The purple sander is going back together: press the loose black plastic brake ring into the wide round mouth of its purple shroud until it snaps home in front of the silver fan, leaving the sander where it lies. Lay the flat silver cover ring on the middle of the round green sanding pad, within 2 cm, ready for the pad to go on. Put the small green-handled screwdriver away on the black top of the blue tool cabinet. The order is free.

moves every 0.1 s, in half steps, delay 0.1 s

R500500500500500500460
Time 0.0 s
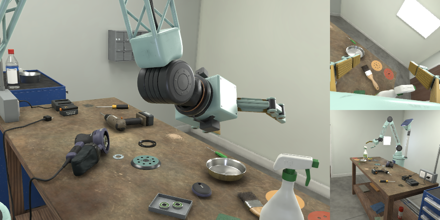C516 R560567467568542560573459445176e459422414

R494504506500498500460
R486508515497494501460
R474516531495488504460
R457524546494482506460
R444532559491478506460
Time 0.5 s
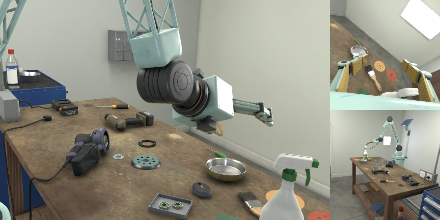C516 R555569472564545563577459451127e459422415

R436534568491474506460
R431536572490472508460
R431536572492474509467
R428534573492474509500
R429534571493474507500
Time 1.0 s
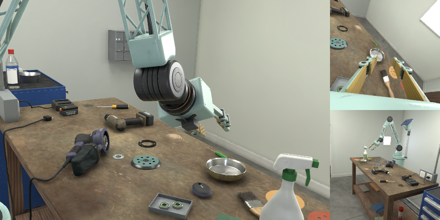C516 R537579491546553571588461473058e459422422

R431534572493474507500
R431534572492474509500
R430532574490474508500
R429532571491474506500
R429534571493474507500
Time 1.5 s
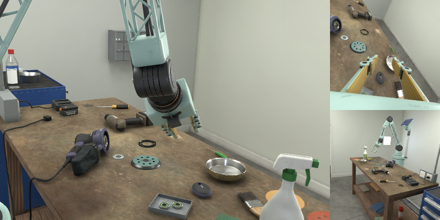C516 R518588511527562574593464496058e460424434

R431534572492474509500
R431534572493474507500
R429534571493474507500
R431534572492474509500
R431536572492474509500
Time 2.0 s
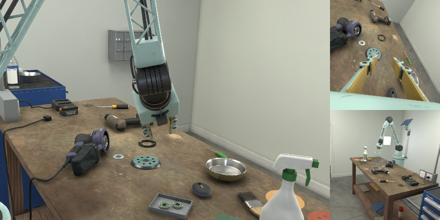C516 R499597531506569572593471520058e460427448

R430538570493474507500
R432538571493472507500
R432538571492472509500
R434542567491470511500
R435544566489470510500
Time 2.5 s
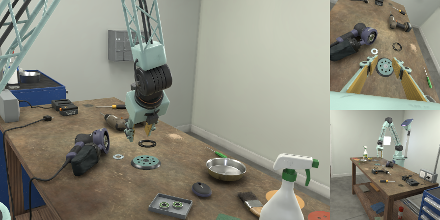C516 R480608550483575564587480545058e461434466

R437546562490468508500
R440548557492468509500
R450550549491468511500
R461548539489468510500
R469542530490470508500
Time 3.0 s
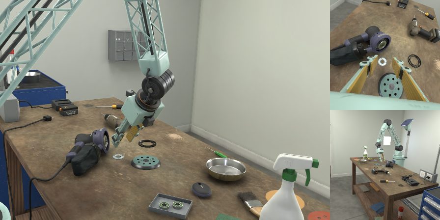C516 R465621566460579547570493571058e464446487

R478534519493478507500
R486522510497486505500
R495512504
R500502500502498501500
hold
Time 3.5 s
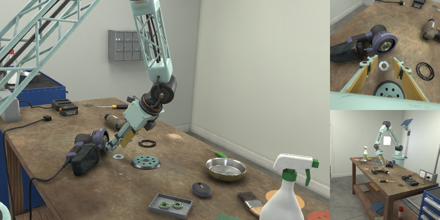C516 R460628569450579536558500581058e468456498

hold
R500502500
R500506500
R500512500
R502518501
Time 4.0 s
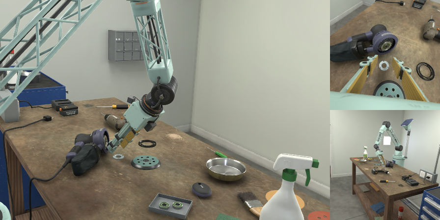C516 R460629569449579536558500582058e468457499

R503524499
R501524498499502497500
R500520500
R500514500
R502510501500500500500
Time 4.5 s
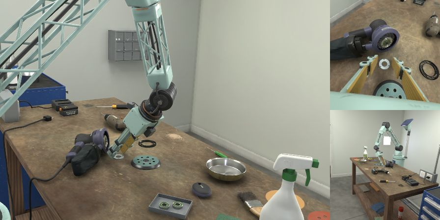C516 R461635569450579536558500581058e470461501

hold
hold
R500500500500500500480
hold
hold
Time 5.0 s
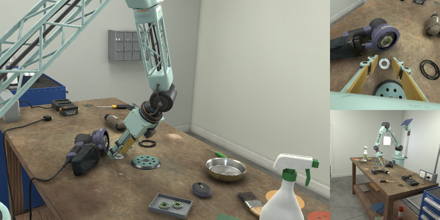C516 R461635569450579536558500581051e471461502

hold
hold
R500500500500500500493
R500500500500500500504
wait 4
R504490498500502500500
R510478495500508500500
R524466492500516500500
